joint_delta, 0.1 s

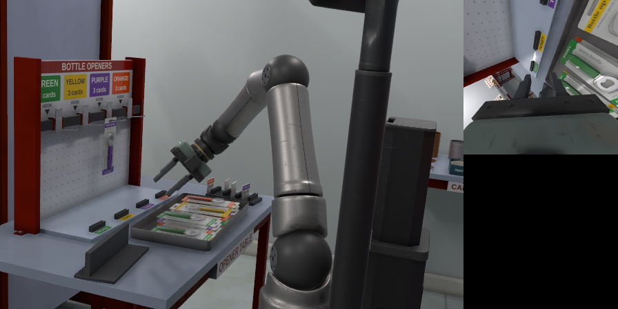R joints 61 26 11 97 47 66 -14, 485 -314 896, 57 45 -68, -63 -29 -72, 40. Torso joints 339. Base. Camera -153 1003 1279, 32 -93 -19, -94 -34 7

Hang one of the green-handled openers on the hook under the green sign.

R482438504564386450326500 B500500500
